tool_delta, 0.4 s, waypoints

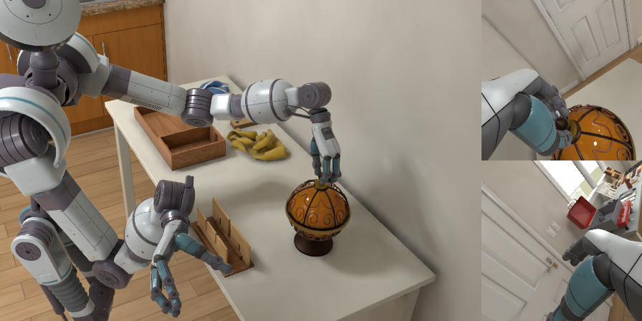R -63 901 782, 69 25 -68, -70 0 -71, 119, tips 21 -14 152, 30 130 154, 6 130 155. L 282 1080 1400, 0 100 -1, -44 1 90, 24, tips 22 -37 153, 34 -81 154, 8 -82 154. Base. Camera 1379, 1 59 80, 100 -2 0

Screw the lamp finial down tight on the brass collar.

R500500500t500500500 L501499499499500445499t500500500i500500500m500500500 B500500500
